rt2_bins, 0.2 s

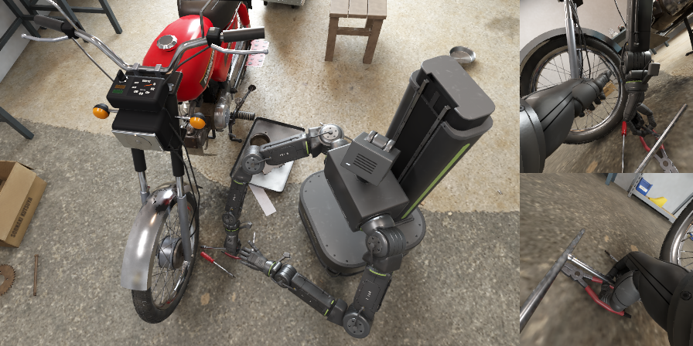R 546 -60 41, -17 13 -98, 63 78 -1, 0, tips 15 35 91, 16 42 92, 6 38 53, -8 36 47, -19 35 43. L 506 14 178, 38 -49 -78, -58 53 -62, 0, tips 54 -80 67, 19 -68 88, 4 -71 93, -11 -65 89, -26 -58 76. Base. Camera 472 393 1551, -9 -47 -88, -95 31 -7

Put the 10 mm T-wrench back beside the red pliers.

0 125 128 119 118 115 119 255 128 128 128 128 128 128 128 128 128 128 128 128 128 128 128 128 128 129 128 128 128 255 128 128 128 128 128 128 128 128 128 128 128 128 128 128 128 128 128 128
